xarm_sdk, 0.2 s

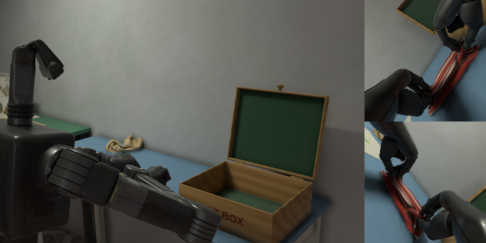R 512 -69 41, 54 0 -84, 78 38 50, 1, tips 18 41 123, 24 58 125, 6 55 124, -10 41 62, -22 40 55. L 532 87 40, 54 0 -84, -75 45 -48, 0, tips 20 -47 121, 25 -60 126, 6 -49 122, -10 -40 62, -21 -40 56. Base. Camera -420 -942 615, 75 62 -25, 63 -77 -1
right.set_servo_cartesian([512.0, -69.4, 41.3, 149.1, 11.9, 108.7])
right.set_gripper_position(6)
right.move_thumb(17.5, 41.0, 122.7)
right.move_index(24.0, 58.3, 125.3)
right.move_middle(6.0, 55.1, 123.8)
right.move_ring(-10.0, 40.9, 61.8)
right.move_little(-21.5, 40.2, 55.4)
left.set_servo_cartesian([532.5, 87.3, 40.4, -150.2, 14.4, -113.0])
left.set_gripper_position(0)
left.move_thumb(19.5, -46.9, 121.4)
left.move_index(25.1, -60.3, 126.4)
left.move_middle(5.5, -48.9, 121.6)
left.move_ring(-9.8, -40.5, 62.2)
left.move_little(-21.2, -39.8, 55.7)
base.move(0.0, 0.0, 0.0)

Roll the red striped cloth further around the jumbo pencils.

right.set_servo_cartesian([507.0, -68.0, 39.8, 150.8, 11.4, 109.1])
right.set_gripper_position(173)
right.move_thumb(13.7, 29.4, 124.3)
right.move_index(23.7, 61.9, 125.0)
right.move_middle(6.4, 64.6, 125.6)
right.move_ring(-10.0, 40.6, 65.6)
right.move_little(-20.8, 38.7, 59.4)
left.set_servo_cartesian([527.2, 88.1, 39.9, -151.9, 13.6, -113.4])
left.set_gripper_position(154)
left.move_thumb(13.7, -28.9, 124.7)
left.move_index(23.3, -59.2, 124.9)
left.move_middle(7.3, -65.2, 126.8)
left.move_ring(-9.9, -40.7, 63.7)
left.move_little(-21.3, -39.4, 57.6)
base.move(-0.1, 0.0, 0.0)
